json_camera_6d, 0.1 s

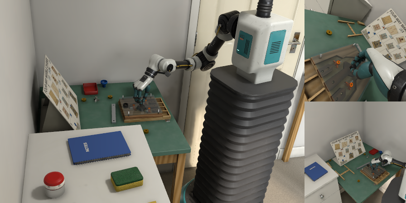R -57 -4 1865, -10 88 46, -72 26 -65, 10, tips 15 35 124, 24 60 125, 6 60 125, -10 43 56, -22 42 51. Base. Camera 978, 6 -87 -49
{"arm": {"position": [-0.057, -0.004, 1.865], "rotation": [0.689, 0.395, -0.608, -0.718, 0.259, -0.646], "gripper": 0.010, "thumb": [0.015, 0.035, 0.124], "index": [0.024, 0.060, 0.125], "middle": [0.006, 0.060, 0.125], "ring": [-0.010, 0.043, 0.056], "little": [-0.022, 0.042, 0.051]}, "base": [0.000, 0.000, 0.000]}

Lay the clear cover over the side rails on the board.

{"arm": {"position": [-0.057, -0.001, 1.868], "rotation": [0.689, 0.396, -0.608, -0.717, 0.247, -0.652], "gripper": 0.000, "thumb": [0.017, 0.046, 0.120], "index": [0.023, 0.054, 0.123], "middle": [0.006, 0.055, 0.122], "ring": [-0.011, 0.042, 0.056], "little": [-0.022, 0.042, 0.051]}, "base": [0.000, 0.000, -0.001]}
